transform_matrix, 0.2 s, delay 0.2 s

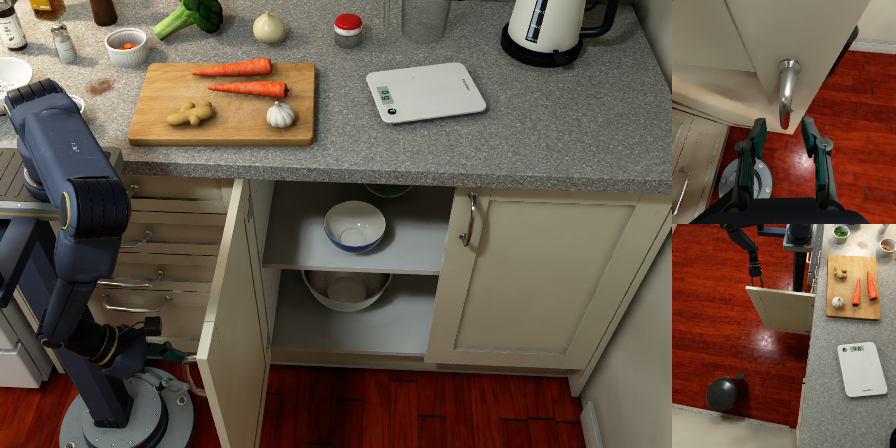R 313 -234 239, 67 11 -73, 17 -99 0, 45. Camera 608 -814 1278, -3 67 -74, 100 5 0
matrix: 0.720 0.171 0.673 0.313 0.127 -0.985 0.114 -0.234 0.683 0.003 -0.731 0.239; gripper: 0.045

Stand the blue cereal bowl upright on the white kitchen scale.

matrix: 0.830 0.204 0.519 0.291 0.174 -0.979 0.107 -0.260 0.530 0.001 -0.848 0.316
